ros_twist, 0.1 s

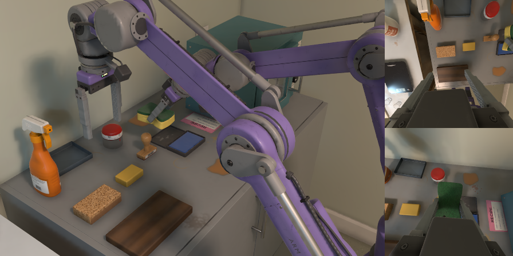R 630 -153 134, 60 0 -80, 0 -100 0, 49. L 565 115 259, 0 0 -100, 0 -100 0, 80. Camera -63 677 782, 48 -69 -54, -82 -58 2

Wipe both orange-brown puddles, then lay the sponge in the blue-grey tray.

right_twist: {linear: {x: 0.193, y: -0.093, z: -0.066}, angular: {x: 0.00, y: 0.00, z: 0.00}}
right_gripper: {position: 0.048}
left_twist: {linear: {x: 0.000, y: 0.000, z: 0.000}, angular: {x: 0.00, y: 0.00, z: 0.00}}
left_gripper: {position: 0.080}
